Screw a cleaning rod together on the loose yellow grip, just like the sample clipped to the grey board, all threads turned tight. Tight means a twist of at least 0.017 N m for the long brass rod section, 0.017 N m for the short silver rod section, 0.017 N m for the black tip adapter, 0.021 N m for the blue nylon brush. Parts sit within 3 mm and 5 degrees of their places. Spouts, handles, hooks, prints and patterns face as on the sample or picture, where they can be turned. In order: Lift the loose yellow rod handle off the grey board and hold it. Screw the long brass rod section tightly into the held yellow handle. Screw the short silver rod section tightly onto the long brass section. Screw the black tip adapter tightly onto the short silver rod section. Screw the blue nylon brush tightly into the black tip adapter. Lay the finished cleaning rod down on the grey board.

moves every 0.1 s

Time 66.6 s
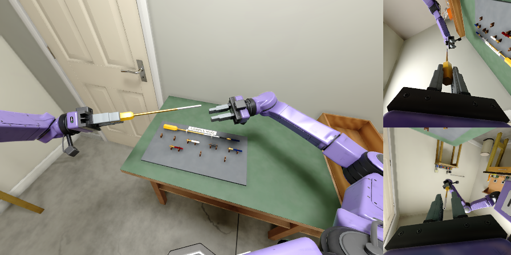C547 R518599358402515485520543412024e614589294 L444585340598500522490588546022e412528270 E488547

R508542506570494491500 L499500499426500483500
R508543506570491488500 L499499500425500483500e491501495
R508544506569487485500 L500500500425500483500
R508543507567484482500 L500499500425500484500e491502495
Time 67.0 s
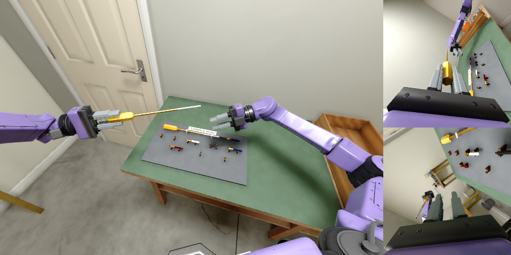C547 R520614360407536495536589473024e616589292 L443585340598500522509592462022e408529268 E488547

R509543507566481480500 L500499500426500484500
R508542506564477479500 L499499499426500483500e492502496
R508542505562473478500 L500500499425500483500
R506539504559469478500 L500500499425500483500e493502497
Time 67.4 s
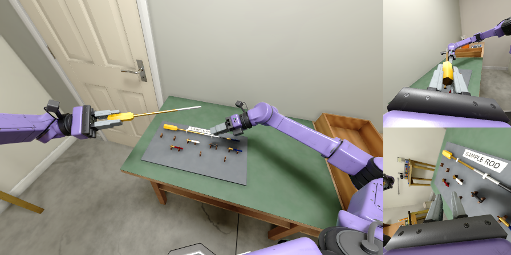C547 R523629362418557507552569550024e617589291 L443584340598500521521527406022e405530267 E488547

R505537503556468478500 L500500500425500483500
R503532502549468479500e499505500 L500500500425500484500e494502497
R503528501541471481500 L500499500425500483500
R502522501531477485500 L500499500425500484500e496501498
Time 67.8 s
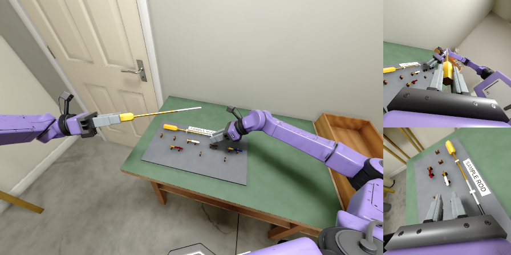C547 R524639363429569515536517592024e617590291 L443584340598500521517441421022e402530266 E488547

R501517501522483490500 L500499500426500483500
R500512500512490494500 L500500500426500484500e497501498
R500508500506495497500 L500500500429500484500
L500499499449500489500
